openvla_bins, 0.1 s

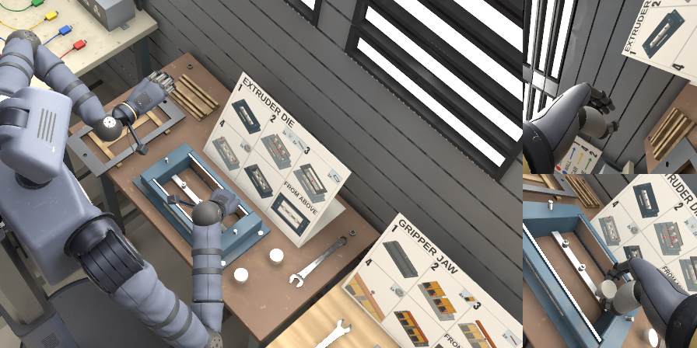R -121 110 1950, -6 49 87, 38 -79 48, 31, tips 15 24 124, 24 69 125, 7 69 125, -10 41 58, -22 41 53. L -269 -239 1989, 24 -38 89, -74 53 42, 20, tips 15 -29 124, 21 -64 125, 4 -64 125, -12 -65 121, -28 -66 109. Base. Camera 2677, 6 -49 -87

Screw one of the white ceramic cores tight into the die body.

128 128 128 126 149 166 43 128 128 128 128 128 128 128 128 128 128 128 128 128 129 127 128 128 128 128 128 128 53 128 128 128 128 128 128 128 128 128 128 128 128 128 128 128 128 128 128
